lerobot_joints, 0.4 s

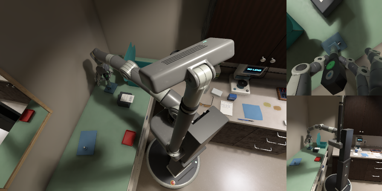R joints -15 74 -9 37 -14 82 -100, 805 166 1025, 0 0 -100, 7 100 0, 23, tips 0 -25 175, 30 94 176, 0 21 177, -30 95 176. Torso joints 953. Base. Camera -179 373 2153, 46 -27 -85, -59 -80 -7
{"j1.pos": -15.4, "j2.pos": 74.4, "j3.pos": -9.1, "j4.pos": 36.8, "j5.pos": -14.0, "j6.pos": 82.3, "j7.pos": -99.9, "grip.pos": 15, "thumb_x.pos": 0.0, "thumb_y.pos": -24.7, "thumb_z.pos": 175.4, "index_x.pos": 30.3, "index_y.pos": 94.3, "index_z.pos": 176.5, "middle_x.pos": 0.0, "middle_y.pos": 21.1, "middle_z.pos": 177.5, "ring_x.pos": -30.3, "ring_y.pos": 95.0, "ring_z.pos": 176.5, "t1.pos": 952.7, "forward.pos": 0.0, "left.pos": 0.0, "turn_left.pos": 0.0}

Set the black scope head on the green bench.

{"j1.pos": -14.0, "j2.pos": 74.2, "j3.pos": -4.5, "j4.pos": 36.6, "j5.pos": -18.9, "j6.pos": 82.1, "j7.pos": -132.9, "grip.pos": 5, "thumb_x.pos": 0.0, "thumb_y.pos": -5.9, "thumb_z.pos": 168.0, "index_x.pos": 30.3, "index_y.pos": 94.2, "index_z.pos": 176.6, "middle_x.pos": 0.0, "middle_y.pos": -7.0, "middle_z.pos": 165.2, "ring_x.pos": -30.3, "ring_y.pos": 94.7, "ring_z.pos": 176.6, "t1.pos": 952.6, "forward.pos": 0.3, "left.pos": 0.0, "turn_left.pos": 0.0}
